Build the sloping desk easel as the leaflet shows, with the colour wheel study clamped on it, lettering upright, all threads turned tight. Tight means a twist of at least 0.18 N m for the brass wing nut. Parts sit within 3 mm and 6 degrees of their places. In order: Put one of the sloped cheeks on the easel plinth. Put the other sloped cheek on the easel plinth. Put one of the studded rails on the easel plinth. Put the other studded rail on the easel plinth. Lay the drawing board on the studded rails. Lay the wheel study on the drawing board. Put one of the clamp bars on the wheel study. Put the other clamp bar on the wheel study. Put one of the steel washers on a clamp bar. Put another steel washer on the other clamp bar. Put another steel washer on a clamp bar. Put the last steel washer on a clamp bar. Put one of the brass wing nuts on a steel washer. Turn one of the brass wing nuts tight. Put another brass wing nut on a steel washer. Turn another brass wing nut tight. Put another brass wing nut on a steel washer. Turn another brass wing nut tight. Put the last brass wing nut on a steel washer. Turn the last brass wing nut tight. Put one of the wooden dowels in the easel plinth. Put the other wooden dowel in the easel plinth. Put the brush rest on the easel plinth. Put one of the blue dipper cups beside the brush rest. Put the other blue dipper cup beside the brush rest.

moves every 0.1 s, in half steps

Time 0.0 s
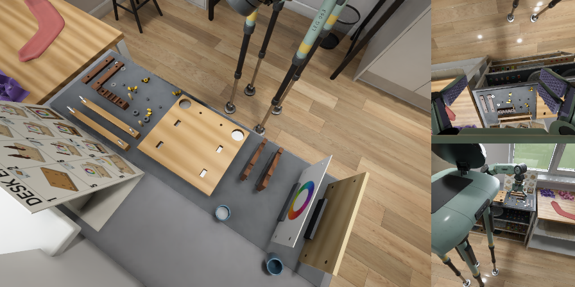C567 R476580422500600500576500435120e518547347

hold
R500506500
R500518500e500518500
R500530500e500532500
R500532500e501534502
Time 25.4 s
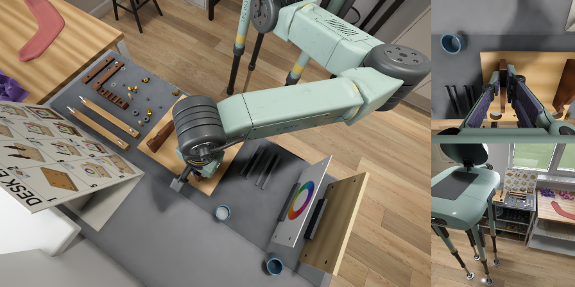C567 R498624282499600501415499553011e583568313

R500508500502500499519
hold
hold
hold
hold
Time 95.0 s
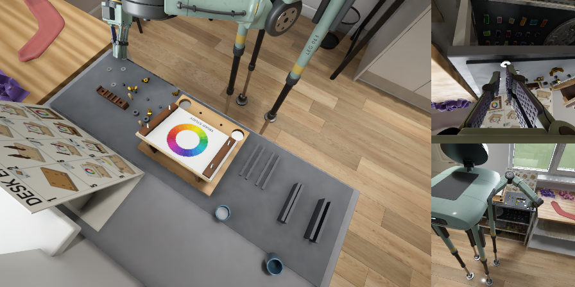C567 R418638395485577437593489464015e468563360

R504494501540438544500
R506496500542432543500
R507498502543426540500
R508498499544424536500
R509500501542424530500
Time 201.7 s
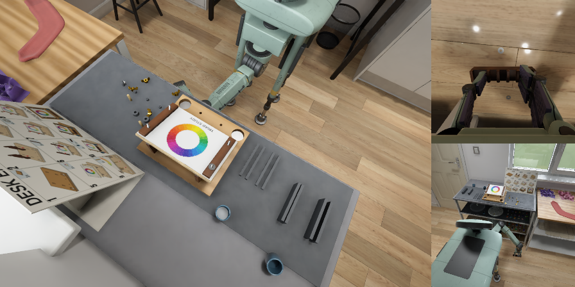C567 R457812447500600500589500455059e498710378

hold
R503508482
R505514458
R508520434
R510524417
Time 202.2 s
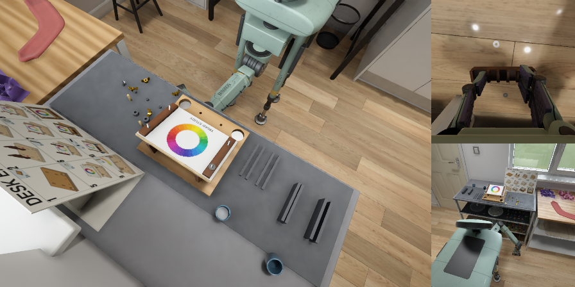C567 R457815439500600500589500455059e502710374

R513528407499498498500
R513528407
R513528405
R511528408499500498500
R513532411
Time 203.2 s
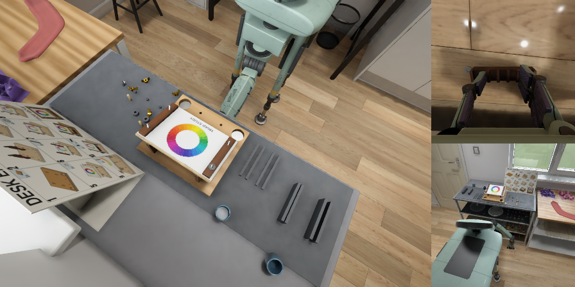C567 R462830403503600500590498456059e518712364

R500500500
hold
R498502501
R495508504
R491514505
R493516504
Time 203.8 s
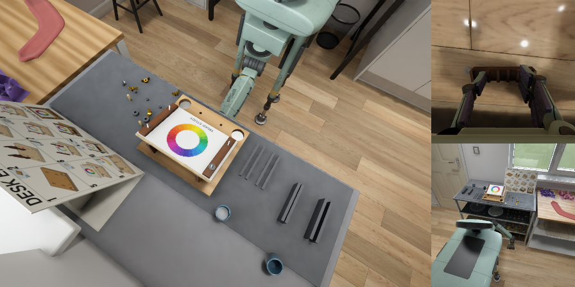C567 R462832404502600500590498456059e517713365

R496512501
R501508502
R500508500
hold
hold
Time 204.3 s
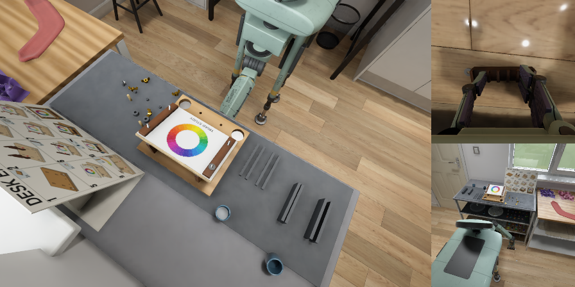C567 R461834404501600500590499456059e517714365

hold
R498502501
R495500504499498496500
R491500505
R489500506
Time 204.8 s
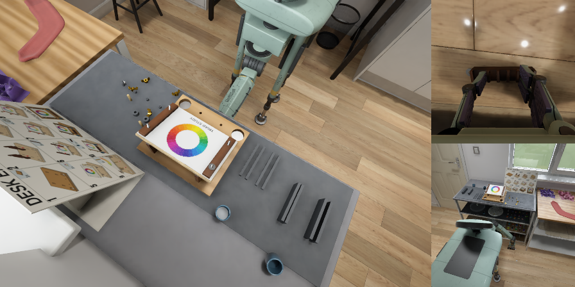C567 R460833405503600500590497457059e516714366

R487500504
R484500508
R477500512
R467500515
R461500517e477516520
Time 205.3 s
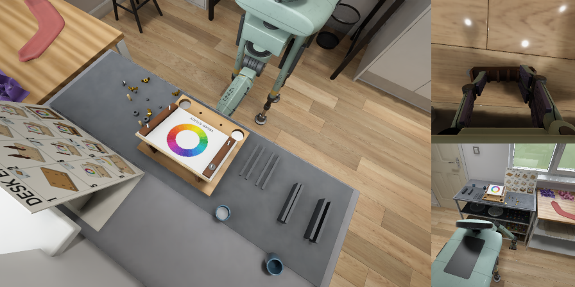C567 R453833408503600499590497457059e512715369

R462500519
R464500518
R462500519
R461500517
R462502519
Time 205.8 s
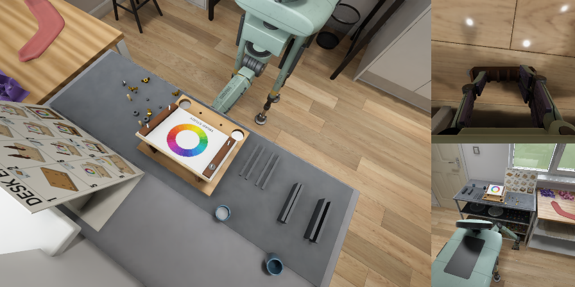C567 R444833412503600500590497457059e505718375

R462502519
R462500519
R461500517
R461500517
R467502515
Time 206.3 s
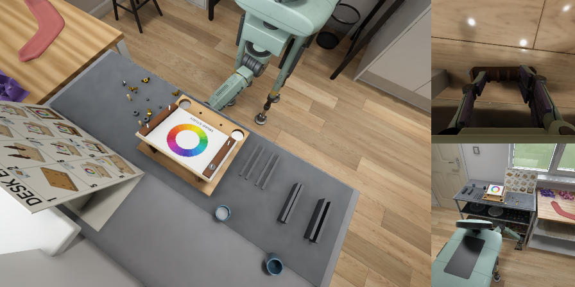C567 R434833417503600500590497457059e498721382

R475502513
R485502507
hold
hold
R500500500
R498500501
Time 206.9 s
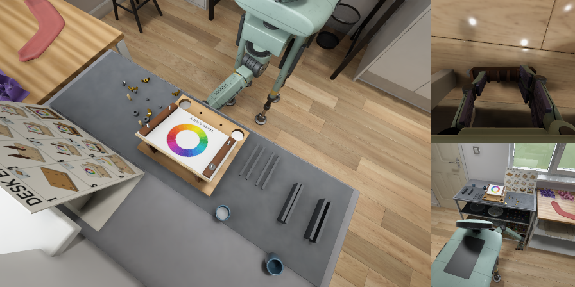C567 R431833418503600500590497457059e496721385

R492500503500502500500
R487500504500504500500
R485500505500504500500
R485500505500504500500
R487500506500504500500
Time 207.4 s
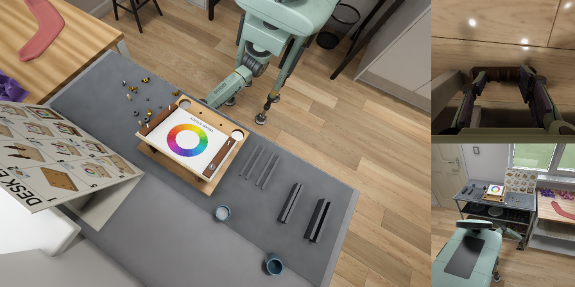C567 R428833420503600500589497454059e494722387

R487500504500506500500
R489500504500506500500
R491500503500506500500
R494500500500506500500
R496502499500506500500
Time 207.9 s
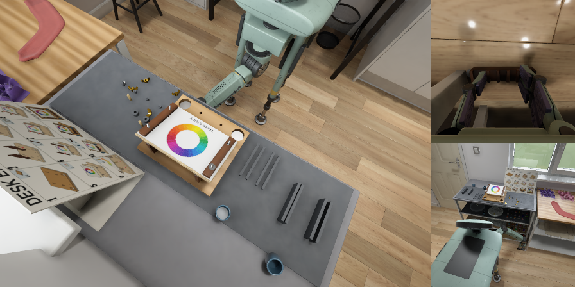C567 R425833420503600499586497449059e492722390

R496500499500506500500
R494500500500506500500
hold
hold
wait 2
R496498501
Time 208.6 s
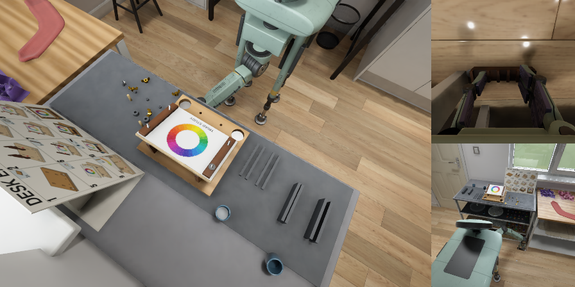C567 R425833420503600499584497447059e492722390

R496496501
R497494503
R495492504
hold
R494494502
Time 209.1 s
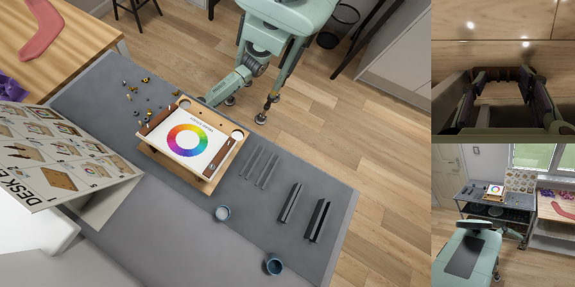C567 R425832420504600499584496447059e492722390

R495494504
R495494504
hold
hold
hold
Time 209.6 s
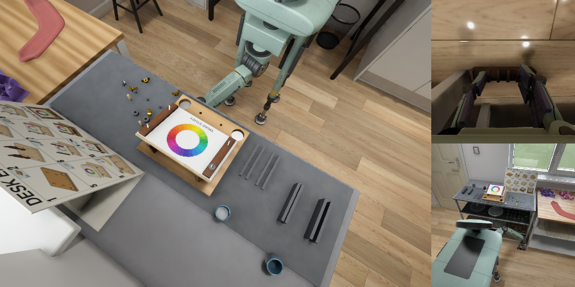C567 R424831420504600499585496447059e492721390

R495498504
R493496504
R491496505
R492496503
R494498502
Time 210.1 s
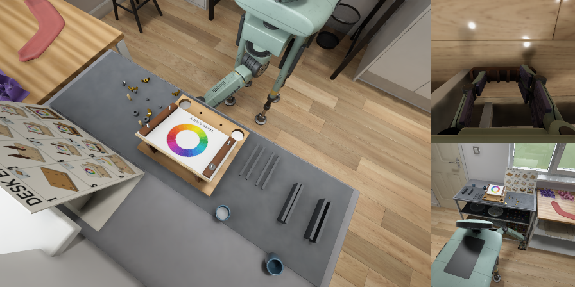C567 R423831421503600499585497447059e491721391

R495498504
R495500504
R495500504
R494502502
hold
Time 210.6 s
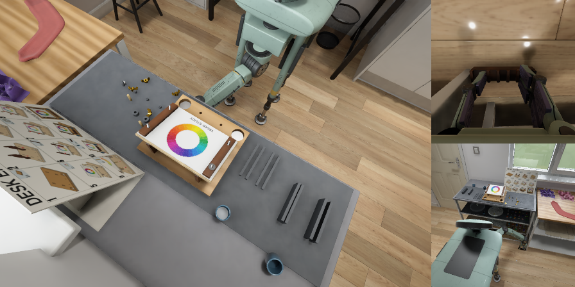C567 R422831422503600499585497447059e490721392

R496500501
R497500503
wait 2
R498500501
R500500500
R502500499
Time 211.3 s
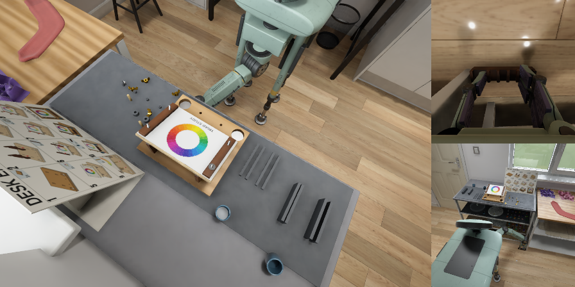C567 R422831422503600499585497447059e490722392

R503500497
R501502491
R497502484
R494502483
R492502482
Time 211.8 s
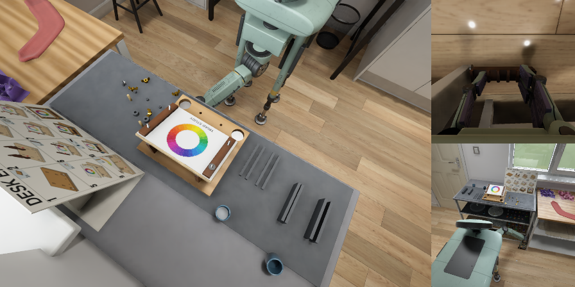C567 R421831418503600499585497447059e491722392

R490504482
R491504484
R492506488
R494506494
R496504499
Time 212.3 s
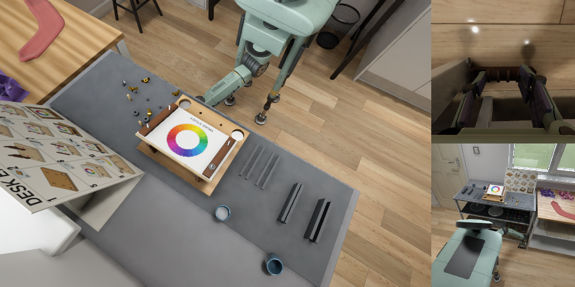C567 R419833415503600499585497447059e491723393

hold
hold
hold
R498500501501502502500
R494500502501502504500
R494502502501500504500
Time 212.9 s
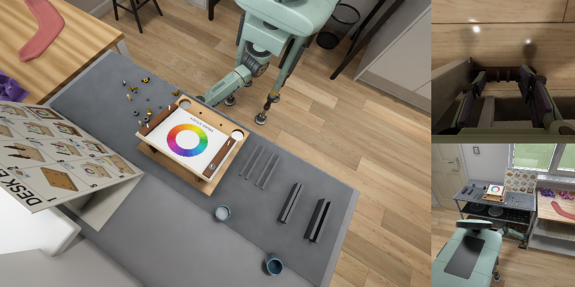C567 R418833416501600500584499446059e491723393

hold
R498500501
R499500503
hold
hold
hold
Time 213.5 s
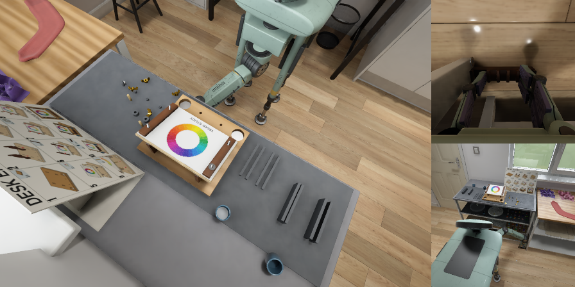C567 R418833416501600500584499446059e491724393

R501500502502500499500
R501500504
R501500504
R502500506
R501498504
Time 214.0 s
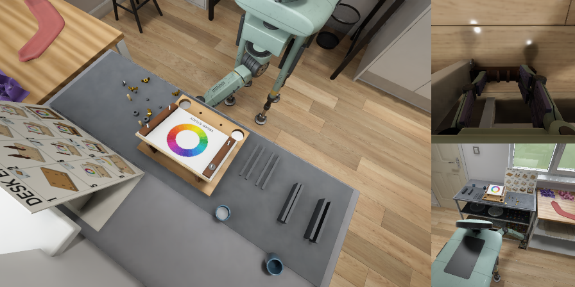C567 R418833417501600501585499447059e491724393

R502498506
R504500505
R504500505
R502500506
R502500506
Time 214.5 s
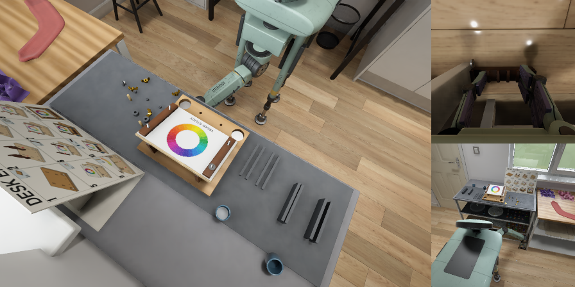C567 R419833418501600501584499446059e491724393

R502500506
R504498505
R504498505
R502500506
R501500504
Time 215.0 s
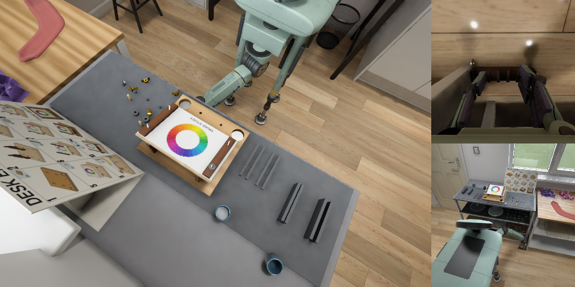C567 R420833419501600501584499447059e491723392

R502500506
hold
R501500504
R501500504
R501500504
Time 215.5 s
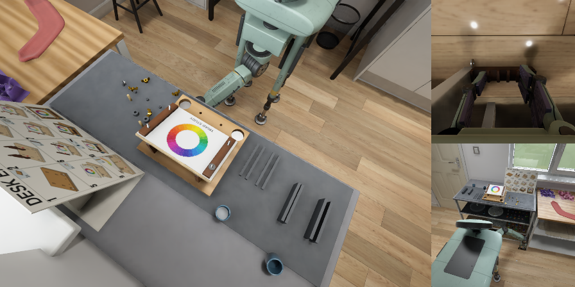C567 R420833420501600501585499447059e491723392

R501500504
hold
R501500502
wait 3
R499500496
R499500492
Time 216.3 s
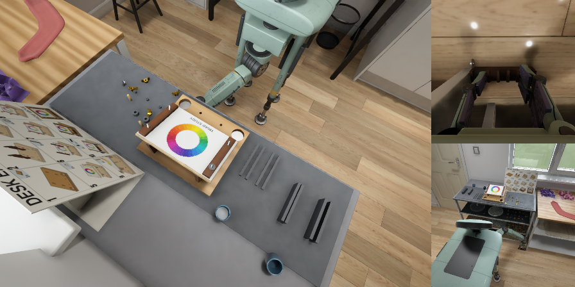C567 R421833420501600501584500446059e491723392

R504498488
R512498485
R518498484
R522500484
R523500482
